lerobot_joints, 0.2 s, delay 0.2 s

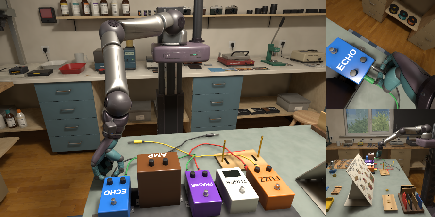R joints 52 96 57 60 81 -49 -69, 619 -265 35, 22 38 -90, 10 -92 -37, 1, tips 18 35 106, 18 57 108, 7 45 62, -10 43 56, -22 42 51. Torso joints 907. Base. Camera 1133 -157 499, -91 8 -41, 10 100 -1
{"j1.pos": 51.9, "j2.pos": 95.9, "j3.pos": 57.0, "j4.pos": 60.5, "j5.pos": 80.7, "j6.pos": -49.4, "j7.pos": -69.1, "grip.pos": 1, "thumb_x.pos": 18.0, "thumb_y.pos": 35.1, "thumb_z.pos": 105.7, "index_x.pos": 18.4, "index_y.pos": 56.8, "index_z.pos": 107.9, "middle_x.pos": 6.7, "middle_y.pos": 45.0, "middle_z.pos": 62.2, "ring_x.pos": -9.9, "ring_y.pos": 42.9, "ring_z.pos": 55.5, "little_x.pos": -21.9, "little_y.pos": 42.2, "little_z.pos": 50.6, "t1.pos": 906.9, "forward.pos": 0.0, "left.pos": 0.0, "turn_left.pos": 0.0}

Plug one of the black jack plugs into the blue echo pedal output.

{"j1.pos": 48.5, "j2.pos": 97.3, "j3.pos": 58.4, "j4.pos": 54.4, "j5.pos": 82.8, "j6.pos": -50.1, "j7.pos": -72.6, "grip.pos": 0, "thumb_x.pos": 20.9, "thumb_y.pos": 59.1, "thumb_z.pos": 89.6, "index_x.pos": 24.9, "index_y.pos": 34.0, "index_z.pos": 89.1, "middle_x.pos": 6.7, "middle_y.pos": 44.2, "middle_z.pos": 62.8, "ring_x.pos": -10.0, "ring_y.pos": 43.2, "ring_z.pos": 55.2, "little_x.pos": -21.5, "little_y.pos": 42.2, "little_z.pos": 50.6, "t1.pos": 907.0, "forward.pos": -0.2, "left.pos": 0.0, "turn_left.pos": 0.0}
